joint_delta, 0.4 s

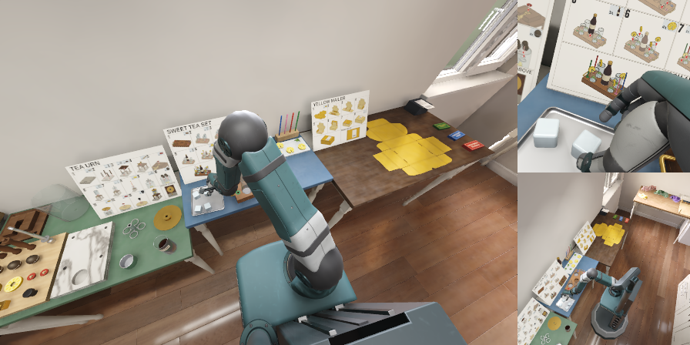R joints -29 42 123 -32 40, 517 296 63, 5 48 -88, 100 -3 4, 29, tips 15 16 124, 15 78 125, 6 44 74. Torso joints 674. Base. Head -13 53. Camera 13 156 798, 59 -14 -80, -23 -97 0

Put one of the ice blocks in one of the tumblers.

R508535512417618500t500500500m500499500
